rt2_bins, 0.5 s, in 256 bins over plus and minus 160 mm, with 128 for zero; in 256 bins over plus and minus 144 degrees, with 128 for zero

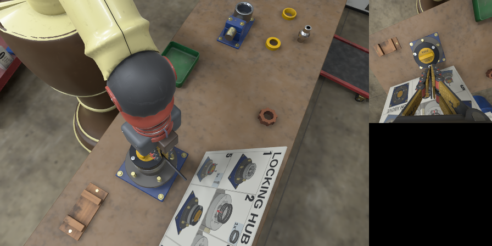R 526 -352 194, 0 -1 -100, 43 90 -1, 4. Camera 629 -487 726, -13 38 -91, 94 35 1

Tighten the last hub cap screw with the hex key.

0 128 133 128 128 128 183 255
